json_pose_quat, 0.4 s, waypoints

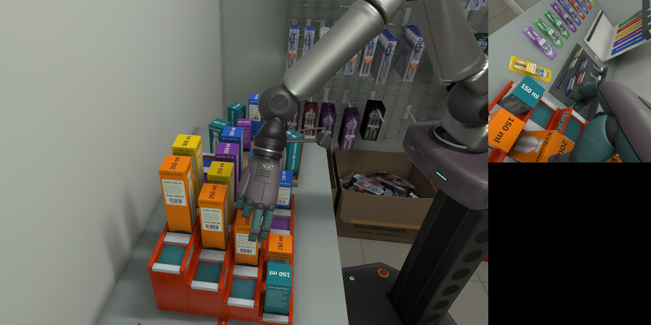R 606 129 227, 12 -14 -98, 32 94 -9, 72, tips 15 3 125, 24 90 126, 6 90 126, -10 40 62, -21 39 56. Base. Camera 731 596 721, -16 -80 -59, -98 18 1
{"arm": {"position": [0.606, 0.129, 0.227], "rotation": [0.071, 0.159, 0.983, -0.059], "gripper": 0.072, "thumb": [0.015, 0.003, 0.125], "index": [0.024, 0.090, 0.126], "middle": [0.006, 0.090, 0.126], "ring": [-0.010, 0.040, 0.062], "little": [-0.021, 0.039, 0.056]}, "base": [0.000, 0.000, 0.000]}

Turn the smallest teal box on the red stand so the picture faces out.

{"arm": {"position": [0.575, 0.200, 0.153], "rotation": [-0.007, 0.158, 0.986, -0.055], "gripper": 0.071, "middle": [0.006, 0.091, 0.126], "ring": [-0.010, 0.040, 0.066], "little": [-0.021, 0.039, 0.059]}}
